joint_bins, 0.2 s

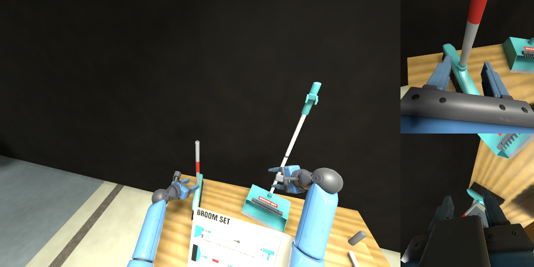R joints 25 20 123 31 -106 71, 568 -323 384, 65 25 -72, -72 -13 -69, 56. L joints -6 13 86 42 -49 133, 669 46 211, 68 -57 -46, -63 -77 2, 56. Torso joints 538. Base. Head 0 34. Camera 119 0 926, 82 0 -57, 0 -100 0

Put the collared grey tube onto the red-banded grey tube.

157 124 122 147 129 50 153 128 128 128 128 128 128 151 128 128 128 128 128 128
